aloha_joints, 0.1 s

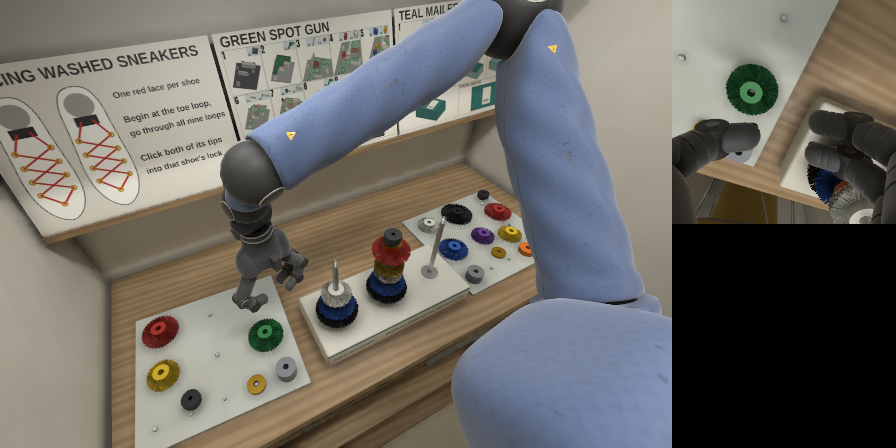R joints 137 19 -115 120 -63 34 -92, 585 6 942, 0 -3 -100, 19 -98 3, 38, tips 0 -31 158, 15 29 160, -15 29 160. Torso joints 447. Base. Camera 152 131 1542, 61 -41 -68, -57 -82 -2
[2.386, 0.327, -2.002, 2.097, -1.095, 0.596, -1.599, 0.25, 0.000, -0.031, 0.158, 0.015, 0.029, 0.160, -0.015, 0.029, 0.160, 0.447, 0.000, 0.000, 0.000]

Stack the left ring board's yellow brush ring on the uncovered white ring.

[2.346, 0.248, -1.983, 2.037, -1.077, 0.575, -1.565, 0.25, 0.000, -0.030, 0.158, 0.015, 0.029, 0.160, -0.015, 0.030, 0.160, 0.446, 0.000, 0.000, 0.000]
